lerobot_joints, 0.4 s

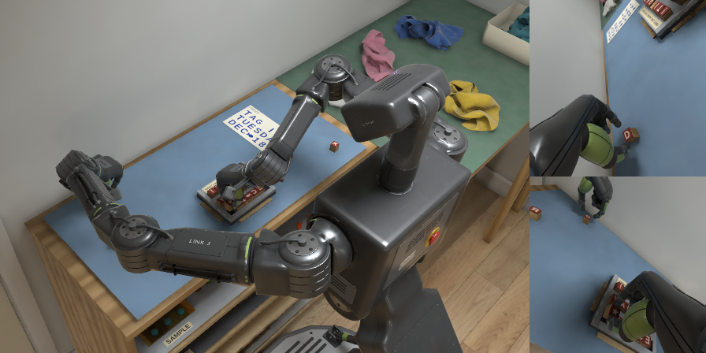R joints 92 6 -105 112 -130 88 -68, 405 64 80, 1 0 -100, 100 1 1, 7, tips 15 31 124, 16 61 125, 7 45 63, -10 42 56, -22 42 51. L joints 79 36 -86 47 118 -58 -81, 654 262 58, 24 6 -97, -25 97 0, 17, tips 15 -24 124, 16 -69 125, 6 -43 74, -10 -40 66, -21 -39 60. Torso joints 385. Base. Camera -298 727 1203, 46 -51 -73, -70 -71 6
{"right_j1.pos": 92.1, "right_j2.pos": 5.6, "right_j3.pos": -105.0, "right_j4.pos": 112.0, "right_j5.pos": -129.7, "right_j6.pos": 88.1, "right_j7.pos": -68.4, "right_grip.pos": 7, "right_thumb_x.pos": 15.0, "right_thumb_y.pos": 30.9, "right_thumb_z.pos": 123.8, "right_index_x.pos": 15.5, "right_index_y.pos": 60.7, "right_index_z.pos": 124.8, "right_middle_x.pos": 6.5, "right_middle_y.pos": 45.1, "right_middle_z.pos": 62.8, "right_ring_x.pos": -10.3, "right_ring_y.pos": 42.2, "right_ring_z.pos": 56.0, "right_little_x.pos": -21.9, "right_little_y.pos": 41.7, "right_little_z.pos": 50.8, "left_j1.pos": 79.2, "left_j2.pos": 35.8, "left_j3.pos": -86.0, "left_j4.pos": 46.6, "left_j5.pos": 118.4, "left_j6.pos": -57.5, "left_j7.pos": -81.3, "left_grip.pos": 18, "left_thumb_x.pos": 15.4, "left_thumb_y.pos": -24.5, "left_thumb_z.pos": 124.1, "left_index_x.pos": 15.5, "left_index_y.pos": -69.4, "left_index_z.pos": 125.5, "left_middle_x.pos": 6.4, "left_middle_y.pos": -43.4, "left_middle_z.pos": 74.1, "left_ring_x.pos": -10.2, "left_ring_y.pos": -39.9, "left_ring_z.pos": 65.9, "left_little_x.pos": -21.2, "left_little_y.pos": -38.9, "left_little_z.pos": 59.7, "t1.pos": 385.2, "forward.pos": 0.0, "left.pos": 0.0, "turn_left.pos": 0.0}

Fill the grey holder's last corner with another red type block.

{"right_j1.pos": 91.9, "right_j2.pos": 5.8, "right_j3.pos": -105.1, "right_j4.pos": 112.0, "right_j5.pos": -129.7, "right_j6.pos": 87.9, "right_j7.pos": -68.4, "right_grip.pos": 0, "right_thumb_x.pos": 16.0, "right_thumb_y.pos": 43.6, "right_thumb_z.pos": 119.9, "right_index_x.pos": 17.3, "right_index_y.pos": 48.8, "right_index_z.pos": 120.7, "right_middle_x.pos": 6.5, "right_middle_y.pos": 44.7, "right_middle_z.pos": 63.0, "right_ring_x.pos": -10.5, "right_ring_y.pos": 42.5, "right_ring_z.pos": 56.0, "right_little_x.pos": -21.5, "right_little_y.pos": 41.7, "right_little_z.pos": 50.7, "left_j1.pos": 78.8, "left_j2.pos": 35.5, "left_j3.pos": -85.8, "left_j4.pos": 46.3, "left_j5.pos": 118.4, "left_j6.pos": -57.5, "left_j7.pos": -81.8, "left_grip.pos": 17, "left_thumb_x.pos": 15.5, "left_thumb_y.pos": -26.5, "left_thumb_z.pos": 124.1, "left_index_x.pos": 15.5, "left_index_y.pos": -66.8, "left_index_z.pos": 125.5, "left_middle_x.pos": 6.4, "left_middle_y.pos": -43.5, "left_middle_z.pos": 74.1, "left_ring_x.pos": -10.3, "left_ring_y.pos": -40.1, "left_ring_z.pos": 65.4, "left_little_x.pos": -21.5, "left_little_y.pos": -38.8, "left_little_z.pos": 59.7, "t1.pos": 385.2, "forward.pos": 0.0, "left.pos": 0.0, "turn_left.pos": 0.0}
